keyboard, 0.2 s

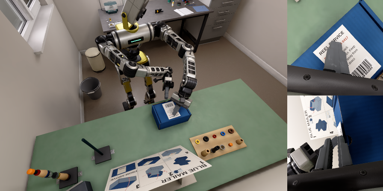R 125 710 497, -12 13 -98, -4 99 14, 11. L 164 717 380, -31 86 -40, -79 1 62, 0. Base. Camera 828, -3 81 58, 100 3 0

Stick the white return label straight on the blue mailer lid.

R> a26 r19 w6 z24 L> a3 r15 w10
